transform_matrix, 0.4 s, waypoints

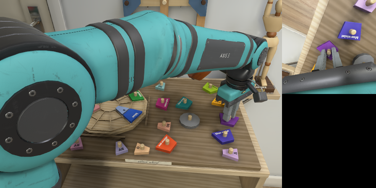R 661 -426 42, 0 0 -100, -71 70 0, 17. Camera 81 -276 541, 78 18 -60, 20 -98 -4
matrix: -0.702 -0.712 0.001 0.661 -0.712 0.702 -0.002 -0.426 0.001 -0.002 -1.000 0.042; gripper: 0.017

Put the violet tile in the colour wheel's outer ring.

matrix: -0.702 -0.712 0.000 0.661 -0.712 0.702 -0.001 -0.426 0.001 -0.001 -1.000 0.053; gripper: 0.000
